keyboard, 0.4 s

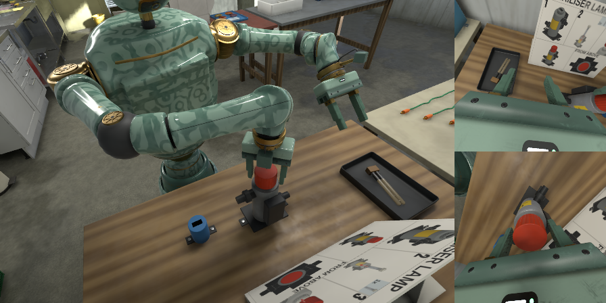R 60 460 377, -1 100 0, 95 1 -32, 69. L 297 389 487, 32 65 -69, -91 1 -42, 60. Base. Camera 637, -6 70 72, 100 8 0

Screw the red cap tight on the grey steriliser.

R> a1 r1 q48
